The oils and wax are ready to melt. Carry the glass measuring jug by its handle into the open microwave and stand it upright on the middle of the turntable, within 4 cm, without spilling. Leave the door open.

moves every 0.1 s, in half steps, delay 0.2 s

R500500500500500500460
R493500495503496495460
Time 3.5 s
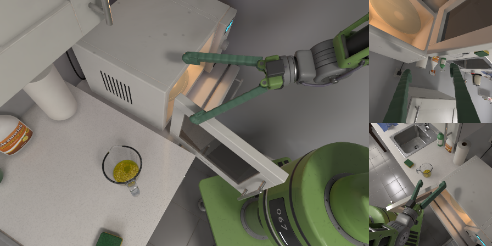C562 R511617334410544502516535408140e599490303

R479502488506488491460
R466506474513480483500
R458514459522474475500
R456518449529472470460
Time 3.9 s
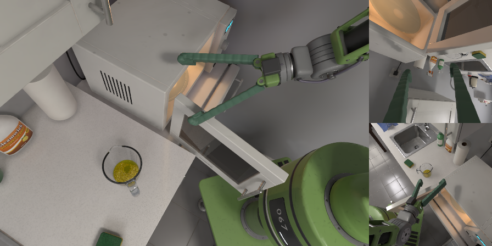C562 R508617332412548498523537410139e599489301

R460526440534472467460
R467532437537472468460
R473536436539472470460
R478540437539472470460
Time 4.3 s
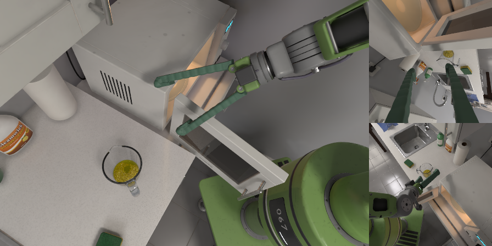C562 R498623319429570495554549431101e595485285

R480544437539472472460
R478544439542472474460
R478544439542472474467
R480544437542474474500
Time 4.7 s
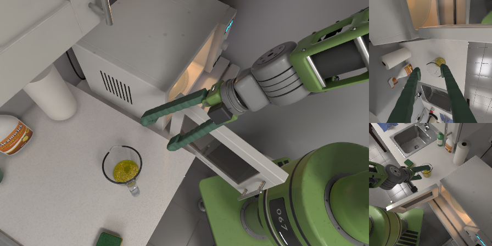C562 R494631306444583504574552457070e591484278

R478542439542474476500
R476540441543474480500
R480540439543474480500
R480538437545472481500
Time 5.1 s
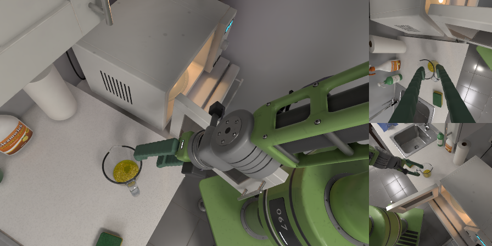C562 R488642291459588526590543494041e575489266

R480540437546472483500
R480542441546474485500
R483546444546474485500
R487548454546474485500
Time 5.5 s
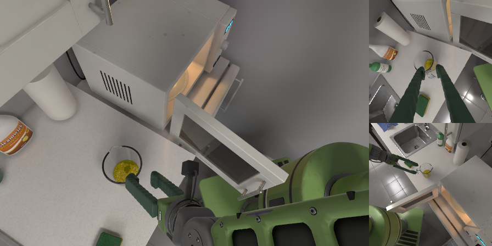C562 R484651277464580548593527526041e558500248

R491548465542476488500
R495542476535482489500
R500532488525488491500
R501520496513492495500
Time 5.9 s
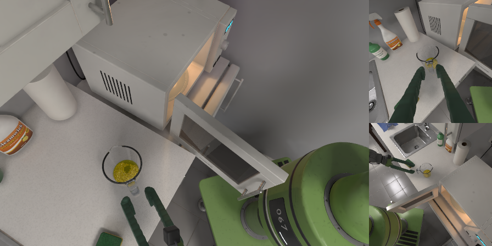C562 R482661269462565566588505547041e545517229

R500508500
hold
hold
hold
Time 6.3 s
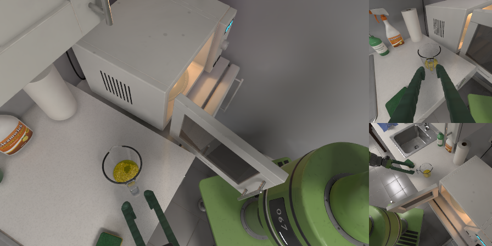C562 R482664269460561568587500550041e543522226

hold
R495510515
R489520529
R485528538502498498500
R483528538
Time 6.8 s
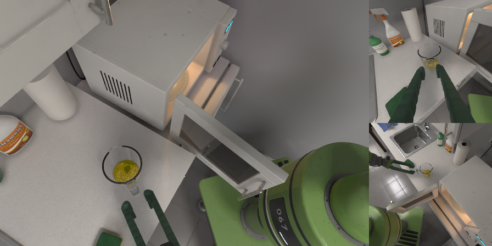C562 R481665271461562568587500550041e541523228

R484526536
R483524530
R486522523
R489518518
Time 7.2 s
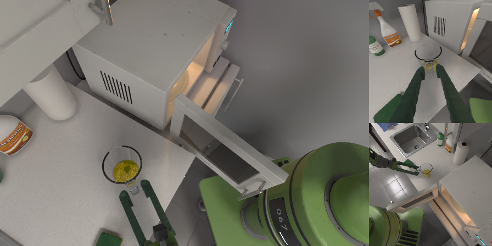C562 R478671279461562568586499550041e535528232

R494510511
hold
hold
R500500500500500500460
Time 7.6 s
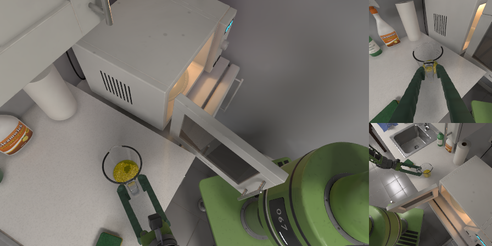C562 R476674282461562568586499551042e533530234

R498500500500500500460
R498500500500500500460
hold
R500500500
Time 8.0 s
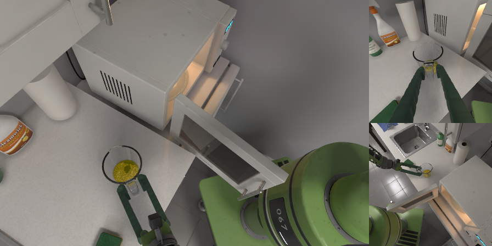C562 R476674282461562568586499551042e533530234

hold
R500500500500500500465
hold
hold
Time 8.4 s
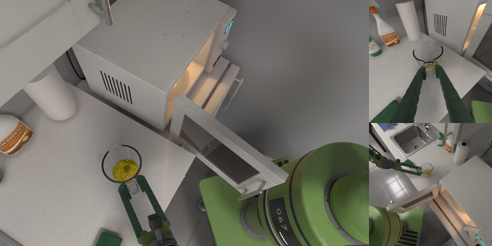C562 R476674282461562568586499551023e533530234

hold
hold
hold
R498484502500498500500
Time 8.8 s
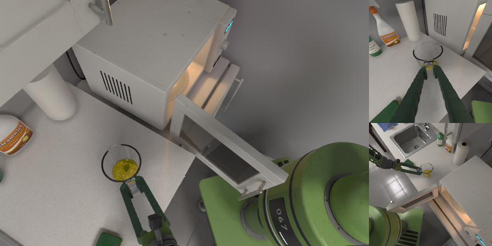C562 R476674282461562568586499550021e533530234

R499464506500496502500
R503442518500492502500
R505426526500488502500
R505418538502482502500
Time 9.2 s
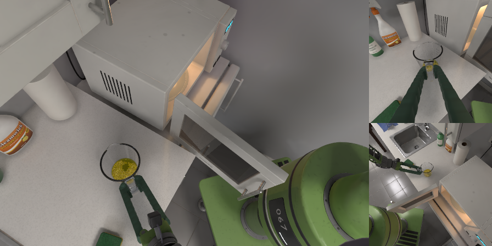C562 R475670283459562566585500553021e537523237

R507418549504478501500
R509422557504476501500
R507424560504476501500
R509428557504476501500
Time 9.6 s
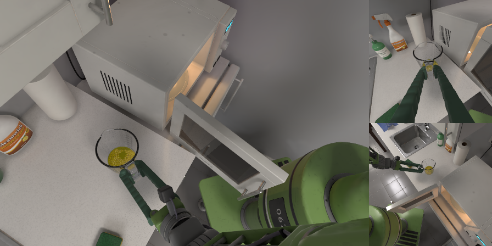C562 R477653292448563558575501566021e550506251

R511434555503478504500
R509446545503484504500
R504458532504490501500
R501476514504494501500
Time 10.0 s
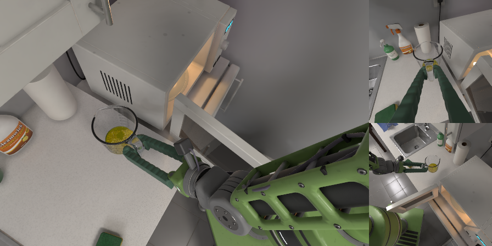C562 R479638304437563546561502580021e565494266

hold
hold
hold
hold
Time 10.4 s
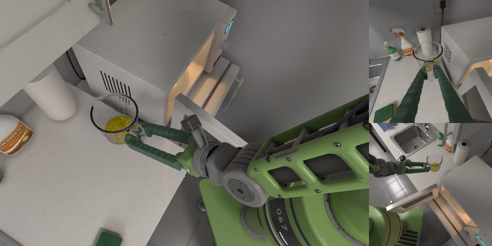C562 R479634308436562545557501582021e568493267

R500496500503500504500
hold
hold
hold
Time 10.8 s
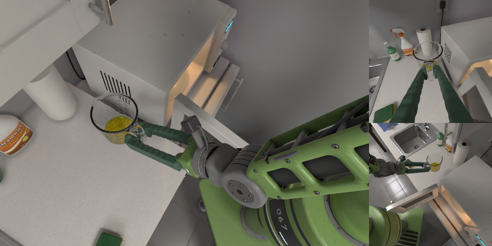C562 R479634307436562545557501582021e568493267

hold
hold
hold
hold
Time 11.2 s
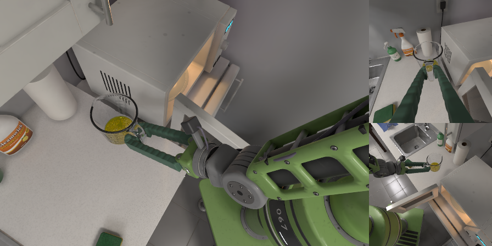C562 R479634307436562545557500582021e567493267

hold
hold
hold
hold
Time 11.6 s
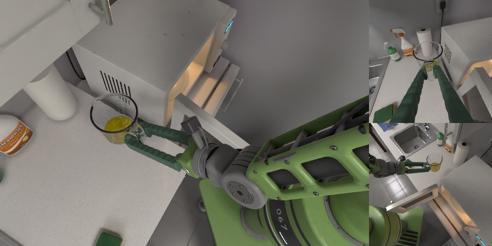C562 R479634307436562545557500582021e567493267

hold
hold
hold
hold
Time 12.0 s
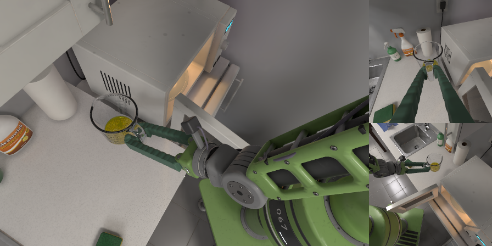C562 R479634307436562545557500582021e567493267

hold
hold
hold
R504482509503496504500
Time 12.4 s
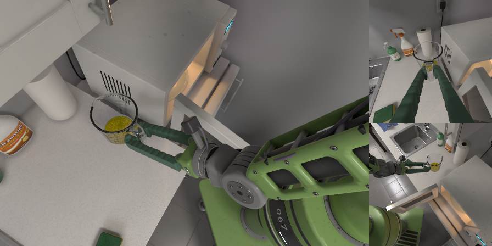C562 R479634307436562545557500582021e567493267

R507468523503490504500
R513452534501486504500
R516444542503484504500
R519442543503484504500
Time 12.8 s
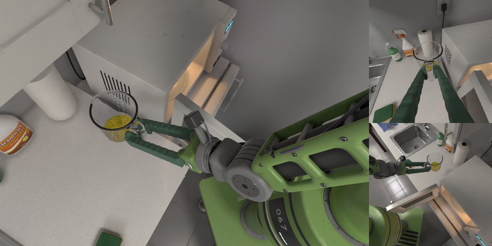C562 R480630311433561541553501585021e575489271

R520446543503486504500
R524452540505488503500
R525458534505488503500
R526462532502490502500
